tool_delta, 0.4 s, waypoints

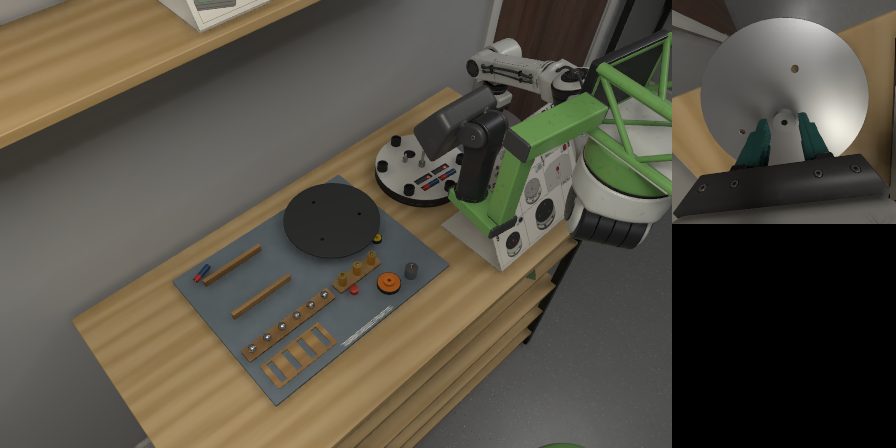R 417 1088 1264, 0 100 0, 54 0 -84, 40. Base. Camera 1120, -1 77 63, 100 1 0

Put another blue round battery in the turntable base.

R469503428500500531482 B500500500
